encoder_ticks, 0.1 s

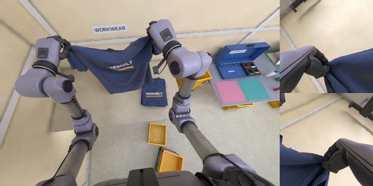R joints 35 1 122 -162 70 158, 598 -100 711, 79 6 -61, 54 39 74, 1, tips 15 39 124, 21 55 125, 5 56 125, -11 50 122, -29 51 109. L joints 28 9 128 9 -69 -1, 598 285 681, 77 0 -64, -64 12 -76, 0, tips 15 -49 121, 22 -60 126, 5 -58 125, -11 -53 122, -29 -54 109. Torso joints 798. Base. Camera 216 -6 1005, 36 -4 -93, -11 -99 0
2447,2060,3439,209,2849,3842,1,15,39,124,21,55,125,5,56,125,-11,50,122,-29,51,109,2367,2149,3509,2155,1263,2033,0,15,-49,121,22,-60,126,5,-58,125,-11,-53,122,-29,-54,109,798,0,0,2048

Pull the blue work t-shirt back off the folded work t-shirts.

2447,2060,3439,209,2849,3842,0,15,42,123,21,53,124,5,54,125,-11,50,122,-29,51,109,2367,2149,3509,2155,1263,2033,0,22,-80,99,20,-35,114,5,-45,119,-11,-53,122,-30,-54,109,798,0,0,2048
